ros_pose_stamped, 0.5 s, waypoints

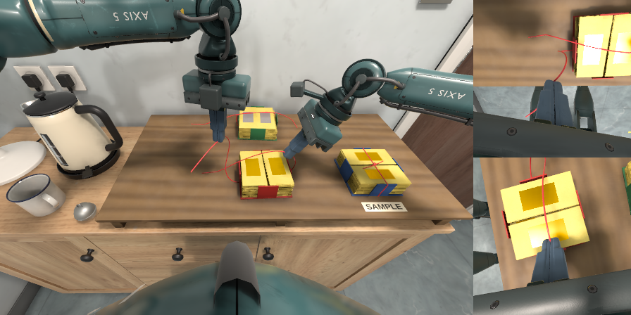R 461 -128 951, 1 47 -88, 100 0 1, 0. L 436 37 1025, -10 3 -99, -25 -97 -1, 0. Base. Head 0 45. Camera 111 0 1284, 71 0 -71, 0 -100 0
right_pose: {position: {x: 0.4610, y: -0.1281, z: 0.9506}, orientation: {x: -0.686, y: -0.687, z: -0.175, w: 0.166}}
right_gripper: {position: 0.0000}
left_pose: {position: {x: 0.4361, y: 0.0375, z: 1.0251}, orientation: {x: -0.991, y: 0.124, z: 0.050, w: 0.010}}
left_gripper: {position: 0.0000}
base: {forward: 0.0000, left: 0.0000, turn_left: 0.000}
head: {pan: 0.001, tilt: 0.785}

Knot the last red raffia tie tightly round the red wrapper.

right_pose: {position: {x: 0.4610, y: -0.1279, z: 0.9506}, orientation: {x: -0.686, y: -0.687, z: -0.175, w: 0.166}}
left_pose: {position: {x: 0.4977, y: 0.0069, z: 1.0099}, orientation: {x: -0.968, y: -0.238, z: 0.077, w: -0.016}}
left_gripper: {position: 0.0004}
base: {forward: 0.0000, left: 0.0001, turn_left: 0.000}
head: {pan: 0.003, tilt: 0.785}
